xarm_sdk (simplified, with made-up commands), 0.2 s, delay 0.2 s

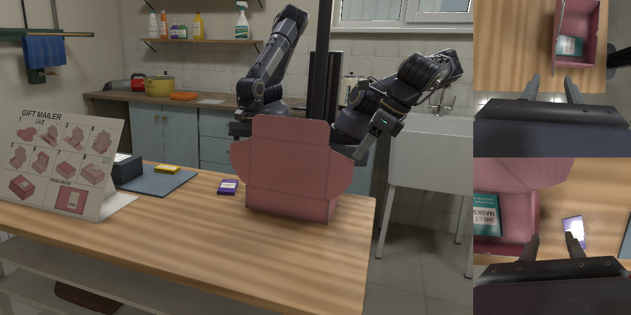R 485 -123 124, 17 2 -98, 12 -99 0, 49. L 592 225 228, -4 -46 -89, -100 5 3, 45. Base. Camera 1515 272 498, -88 -36 -32, -39 92 1
right.set_servo_cartesian([484.6, -123.0, 123.8, 179.8, -10.0, 7.0])
right.set_gripper_position(376)
left.set_servo_cartesian([592.5, 225.1, 228.1, 178.4, -27.2, -91.8])
left.set_gripper_position(349)
base.move(0.0, 0.0, 0.0)

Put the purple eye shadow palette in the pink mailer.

right.set_servo_cartesian([469.5, -153.6, 113.1, 179.7, -10.0, 10.1])
right.set_gripper_position(631)
left.set_servo_cartesian([592.6, 225.5, 227.9, 178.3, -27.3, -91.8])
base.move(0.0, 0.1, 0.0)
